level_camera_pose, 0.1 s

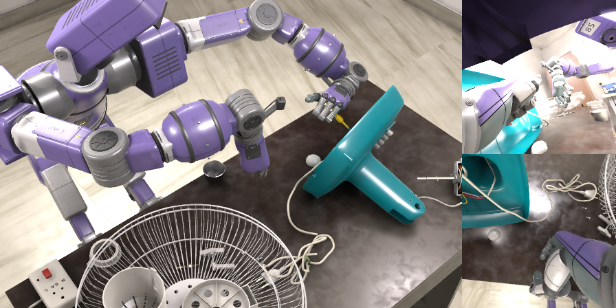R 27 1056 989, -7 69 72, 21 72 -66, 16, tips 17 25 106, 17 68 107, 6 44 74, -10 40 66. L 170 1064 1083, -58 47 -67, 1 82 57, 0, tips 54 -100 78, 23 -46 56, 5 -44 52, -12 -42 47. Camera 1143, -2 73 68, 100 3 0
R507764497493569572521572434016t500500500i500500500m500500500r500500500 L542766521442547433501582557000t500500500i500500500m500500500r500500500

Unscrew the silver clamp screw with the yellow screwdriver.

R507764497493569572521572434015t500500499 L542766521442551437505580560000t501500500i500498499m500496501r499498498
